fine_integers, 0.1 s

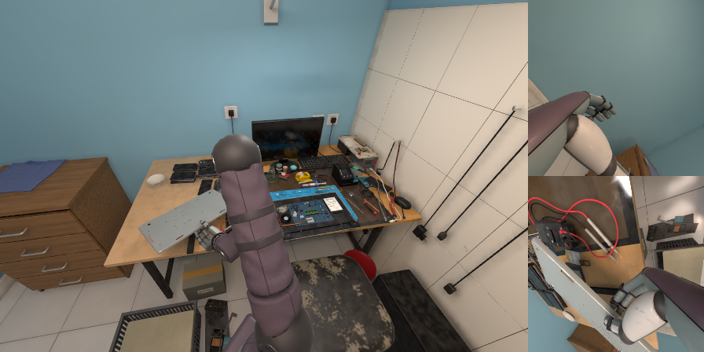R 542 -362 129, 99 -13 4, 3 -9 -100, 0, tips 17 36 139, 21 48 140, 5 47 140, -12 44 135, -27 45 120. L 580 326 295, 95 -30 5, -30 -95 5, 114, tips 15 24 137, 21 -109 141, 4 -109 140, -13 -110 136, -28 -111 118. Camera 23 -71 803, 46 -64 -61, -82 -58 0
54221,-36179,12911,-11838,12358,-13837,0,1706,3625,13942,2110,4833,13977,466,4723,14019,-1190,4375,13540,-2744,4472,11995,57957,32571,29534,19938,-2597,20715,11420,1504,2439,13741,2105,-10926,14062,398,-10933,14050,-1255,-11001,13594,-2804,-11109,11814

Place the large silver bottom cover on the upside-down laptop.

51336,-42660,13708,-11210,13419,-14995,0,1850,7301,12137,1837,2805,12883,478,3534,13354,-1214,4271,13467,-2744,4479,11994,57957,32573,29534,19949,-2594,20707,11420,1503,2438,13741,2106,-10926,14062,398,-10931,14050,-1255,-10998,13595,-2804,-11108,11814
